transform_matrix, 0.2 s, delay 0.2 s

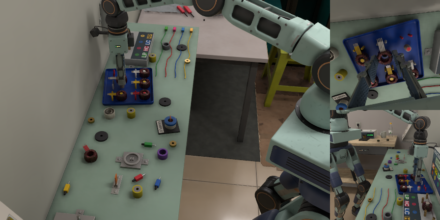R 718 15 56, -1 0 -100, 65 -76 -1, 39. Camera -100 834 933, 45 -59 -67, -79 -61 1
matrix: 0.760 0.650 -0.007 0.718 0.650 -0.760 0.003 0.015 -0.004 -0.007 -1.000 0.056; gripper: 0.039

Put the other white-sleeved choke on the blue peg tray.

matrix: 0.760 0.650 -0.007 0.718 0.650 -0.760 0.002 0.015 -0.004 -0.006 -1.000 0.037; gripper: 0.029
